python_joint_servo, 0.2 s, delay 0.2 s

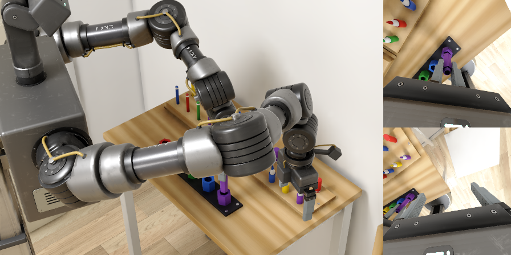R joints 117 34 -125 93 -70 22 146, 563 -320 213, 0 0 -100, 0 -100 0, 110. L joints 100 -14 -111 80 -68 14 142, 480 -80 116, 0 0 -100, -68 -73 0, 19. Torso joints 716. Base. Camera 7 -1245 1316, 24 73 -64, 93 -35 -5
right.servo_j([2.050, 0.593, -2.187, 1.621, -1.218, 0.376, 2.543])
right.gripper.move(0.110)
left.servo_j([1.754, -0.245, -1.942, 1.389, -1.190, 0.245, 2.473])
left.gripper.move(0.019)
torso.move(0.716)
base.move(0.000, 0.000, 0.000)

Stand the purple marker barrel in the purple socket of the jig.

left.servo_j([1.717, -0.250, -1.963, 1.375, -1.175, 0.218, 2.465])
left.gripper.move(0.012)
